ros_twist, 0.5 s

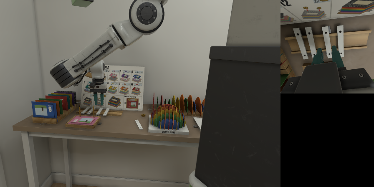R 782 41 40, 2 -2 -100, -47 -89 0, 26. Base. Camera -217 330 372, 84 -49 -25, -49 -87 4

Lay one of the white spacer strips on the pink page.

twist: {linear: {x: 0.000, y: -0.001, z: -0.023}, angular: {x: 0.03, y: 0.04, z: -0.04}}
gripper: {position: 0.026}
cmd_vel: {linear: {x: 0.000, y: 0.000}, angular: {z: 0.000}}
